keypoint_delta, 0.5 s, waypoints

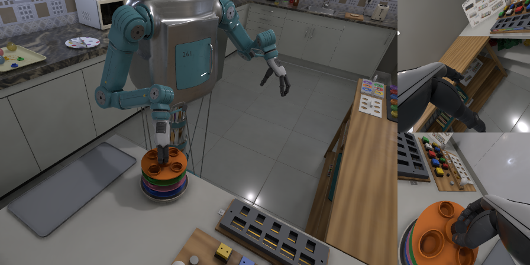R -78 632 659, 1 100 1, 3 1 -100, 27, tips 15 25 124, 24 67 125, 6 67 125. L 385 519 1030, 0 100 0, -69 0 73, 96, tips 15 12 123, 21 -106 124, 4 -106 125. Base. Camera 1632, 5 61 79, 100 -8 0

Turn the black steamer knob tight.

R502500500518501500478501498t500499500i500502500m500502500 L500500500 B500500500
